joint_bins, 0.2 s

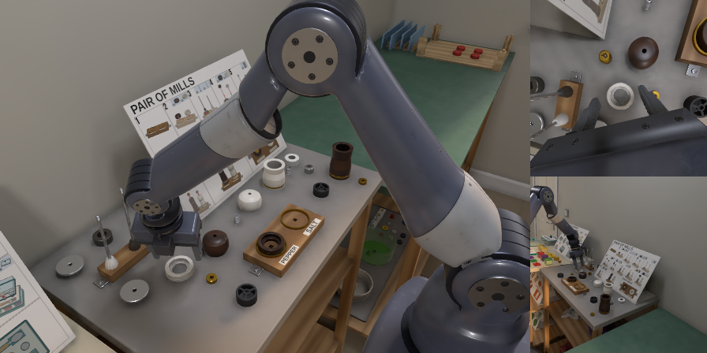R joints -18 48 83 -24 48 -86, 556 93 51, 16 -27 -95, -87 -50 0, 71. Torso joints 532. Base. Camera 95 489 648, 45 -68 -58, -83 -55 1

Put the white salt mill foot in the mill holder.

128 129 128 128 127 129 164 128 128 128 128
